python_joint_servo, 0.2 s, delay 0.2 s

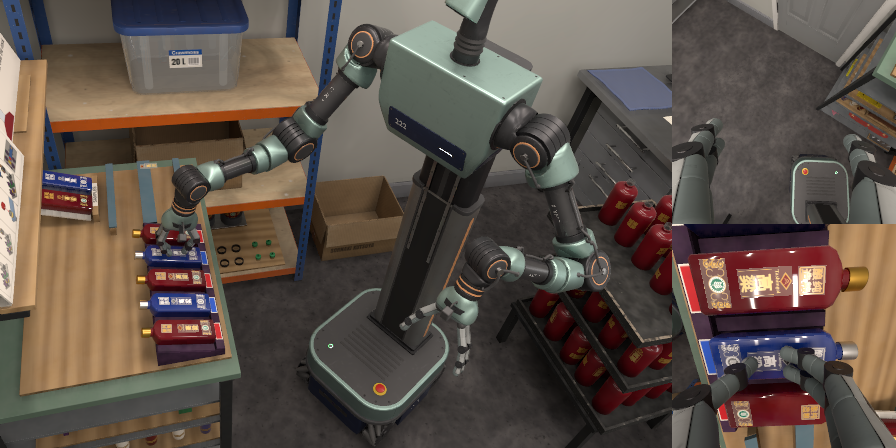R joints 25 16 69 8 -80 25, 593 -392 93, 22 -13 -97, 83 -49 26, 25, tips 0 -37 145, 12 4 146, -12 6 146. L joints -10 41 137 32 -92 119, 420 311 252, 43 0 -90, 0 -100 0, 126, tips 0 75 145, 12 -74 147, -12 -74 147. Torso joints 825. Base. Camera 1190 548 1331, -58 -41 -71, -67 73 13
right.servo_j([0.429, 0.273, 1.196, 0.139, -1.401, 0.442])
right.gripper.move(0.025)
right.move_thumb(0.000, -0.037, 0.145)
right.move_index(0.012, 0.004, 0.146)
right.move_middle(-0.012, 0.006, 0.146)
left.servo_j([-0.183, 0.713, 2.390, 0.557, -1.612, 2.073])
left.gripper.move(0.126)
left.move_thumb(0.000, 0.075, 0.145)
left.move_index(0.012, -0.074, 0.147)
left.move_middle(-0.012, -0.074, 0.147)
torso.move(0.825)
base.move(0.000, 0.000, 0.000)

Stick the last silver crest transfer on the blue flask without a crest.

right.servo_j([0.409, 0.278, 1.262, 0.141, -1.445, 0.453])
right.move_thumb(0.000, -0.036, 0.146)
right.move_index(0.012, 0.005, 0.147)
left.servo_j([-0.186, 0.722, 2.392, 0.562, -1.607, 2.080])
